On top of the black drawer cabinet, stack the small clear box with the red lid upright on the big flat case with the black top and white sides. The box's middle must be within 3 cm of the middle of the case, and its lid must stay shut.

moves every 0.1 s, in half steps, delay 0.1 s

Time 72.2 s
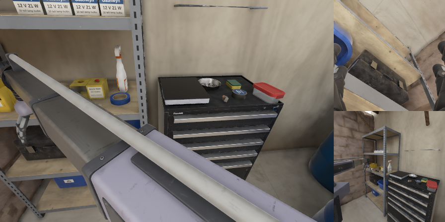C533 R375606376500600500438500422126t518426647i518574647m482574647r482426647e394545360

hold
R506500499500502502500t500505500i500495500m500495500r500505500
R516500497499506504500
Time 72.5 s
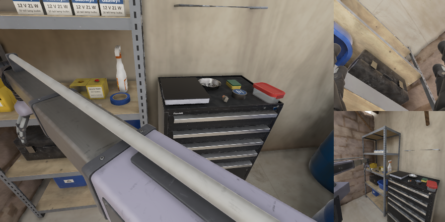C533 R375606376499600500438500422126t518427647i518573647m482573647r482427647e395545360

R536500495496514509500
R556498496494520513500t500500501i500499500m500499500r500501500
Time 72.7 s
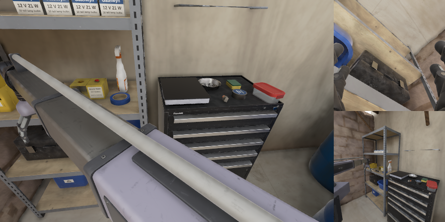C533 R377606376498600499435498424122t518431647i518569647m482569647r482431647e396545360

R580496495494528520500t500511503i500483504m500483504r500517504
R599494494492534524500t500501500i500498500m500498500r500501500
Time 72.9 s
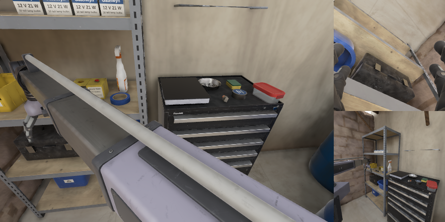C533 R384606375491600498429492430121t518431647i518568647m482568647r482432647e405545360

R611490495489538527500t500506501i500489502m500489502r500511502
R616486501487540527500t500517502i500473501m500473501r500527501
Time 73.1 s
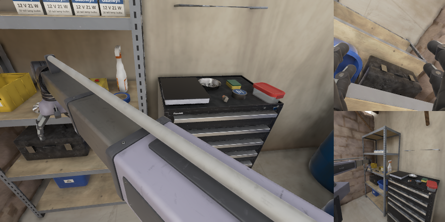C533 R395605374481598496421483441109t518436648i518561649m482561649r482439649e420545359

R615484505489538527500t500502500i500498500m500498500r500502500
R617482506488538525500t500493497i500513497m500513497r500487497
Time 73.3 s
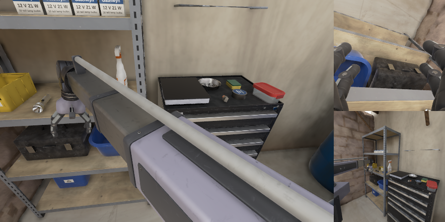C533 R408603374471595495416472454086t518445650i518547650m482547650r482452650e438545359

R618480508486536523500
R618480510486536523500t500493498
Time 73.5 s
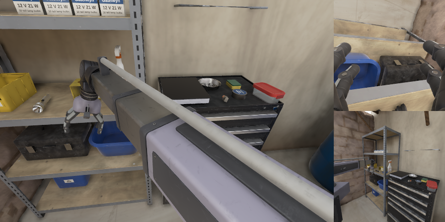C533 R420601375461592496413462468106t518437648i518559649m482559649r482441649e455545358

R614478513488536521500
R615478515488534521500
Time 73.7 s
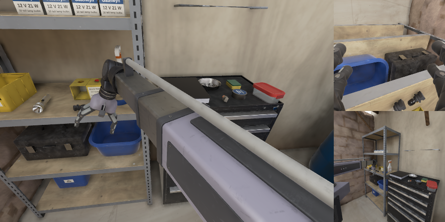C533 R433599376453588497414453482117t518433647i518566647m482566647r482434647e471545357

R615480515485534519500
R615480517485534519500
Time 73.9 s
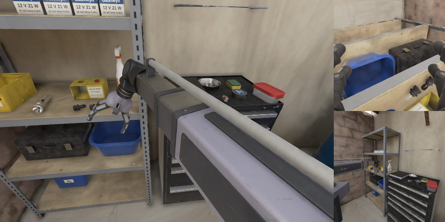C533 R446596378445584499416445496118t518433647i518567647m482567647r482433647e487545356

R614478519485534517500
R612480522485532517500
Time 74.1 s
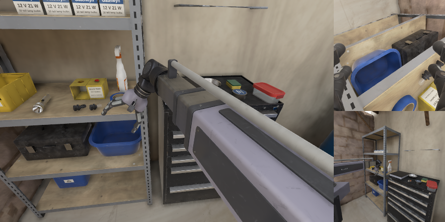C533 R458594380439580502421440510118t518433647i518567647m482567647r482433647e501545355

R614482523485534515500
R613484526484534513500
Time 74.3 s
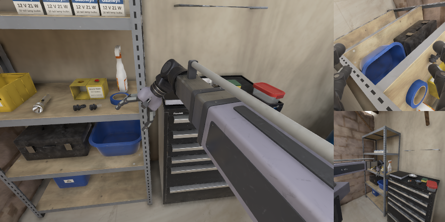C533 R471591382435576505427435524118t518433647i518567647m482567647r482433647e514545355

R609484526484534513500
R612486532484536513500
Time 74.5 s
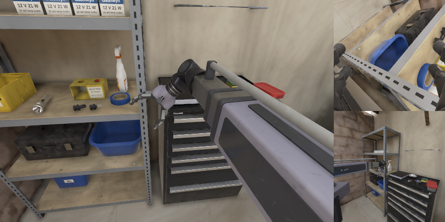C533 R483589385432573510435434537118t518433647i518567647m482567647r482433647e526545355

R610488534484536511500
R613490536482536512500
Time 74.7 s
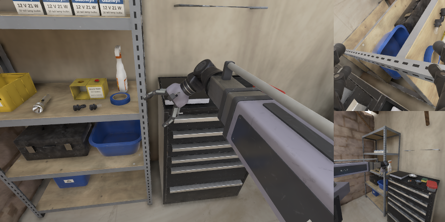C533 R495588389430570515444433549118t518433647i518567647m482567647r482433647e538545355

R609492537481536510500
R609494538481536510500
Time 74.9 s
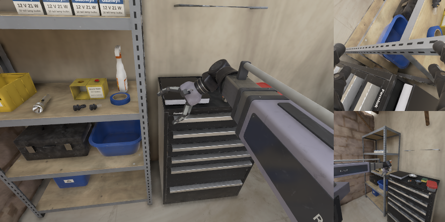C533 R508586393429568520455435561118t518433647i518567647m482567647r482433647e549545355

R607494539481536510500
R609494540482538512500
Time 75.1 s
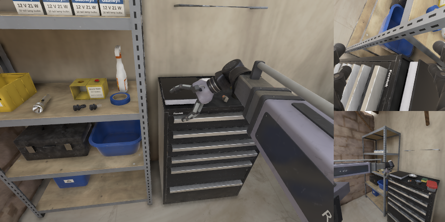C533 R520586397429566525466438571118t518433647i518567647m482567647r482433647e559545357

R605496541482536512500
R606496543480538512500
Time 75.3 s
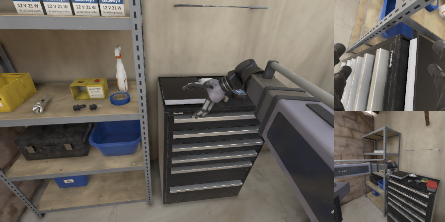C533 R532585401430565530480442579118t518433647i518567647m482567647r482433647e569545358

R606496545482538512500
R607496547482538512500
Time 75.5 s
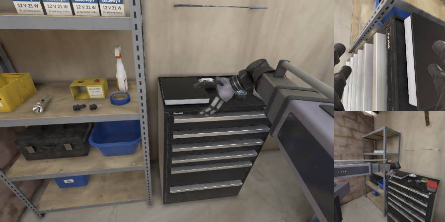C533 R544584406432564535494448585118t518433647i518567647m482567647r482433647e578545360

R604496545482536514500
R604496545482538514500
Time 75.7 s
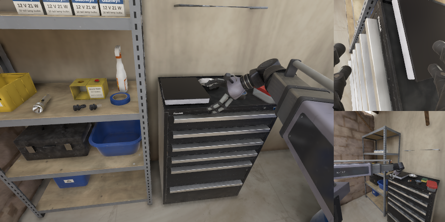C533 R555584411434563540509454588118t518433647i518567647m482567647r482433647e587545362

R605498547484538513500
R603498550486538513500
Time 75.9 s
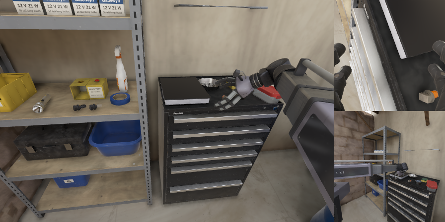C533 R567583416436563545524461589118t518433647i518567647m482567647r482433647e596545365

R603498550486536513500
R603498548486536515500
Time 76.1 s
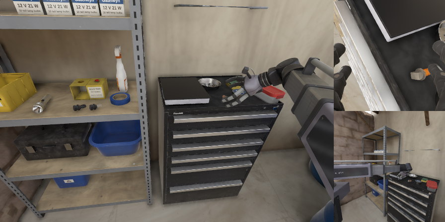C533 R579583422440562550538467586118t518433647i518567647m482567647r482433647e605545367

R605496549488536514500
R605498549488536512500
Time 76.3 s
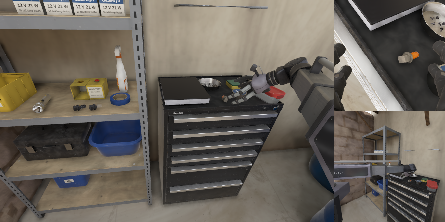C533 R590582427443561555552474582118t518433647i518567647m482567647r482433647e613545370

R605500549490536512500
R605500549490536512500
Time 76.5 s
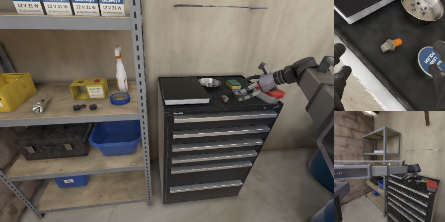C533 R602582433448561560563481575118t518433647i518567647m482567647r482433647e621545373

R603500548492534512500
R601500548492534510500
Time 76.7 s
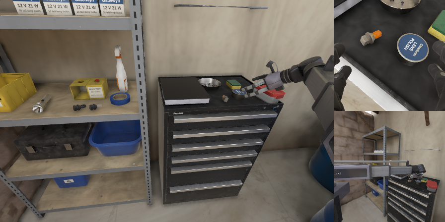C533 R614582438453561564574487566118t518433647i518567647m482567647r482433647e629545376

R603504550492534510500
R603504548493534507500
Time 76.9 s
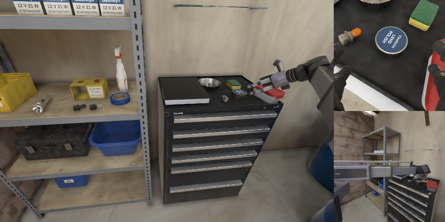C533 R626582444459561568582492556118t518433647i518567647m482567647r482433647e636545379

R593504541495530505500
R580506536495526505500
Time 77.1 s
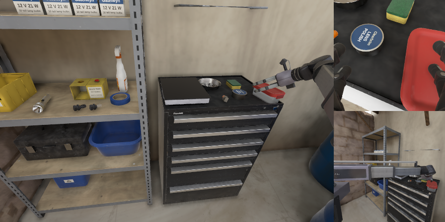C533 R637583449466562571589496546118t518433647i518567647m482567647r482433647e643545383

R567506532494524503500
R555506524496518501500
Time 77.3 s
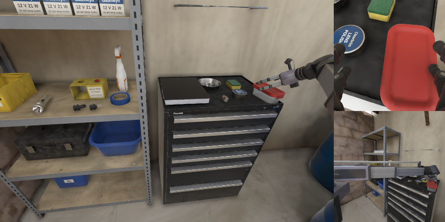C533 R646583453472563572593498538118t518433647i518567647m482567647r482433647e649545386

R539504515496512501500
R524502510498508500500
